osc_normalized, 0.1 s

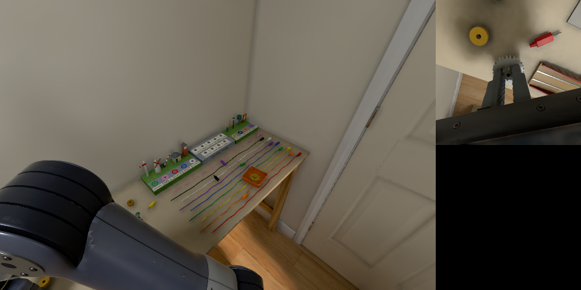R 409 357 828, 0 1 -100, -74 -67 0, 13. Base. Camera 5 98 1428, 59 -52 -62, -66 -75 0

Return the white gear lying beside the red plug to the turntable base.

[0.062, -0.082, 0.089, 0.000, 0.000, 0.000, 1.00, 0.000, 0.000, 0.000]
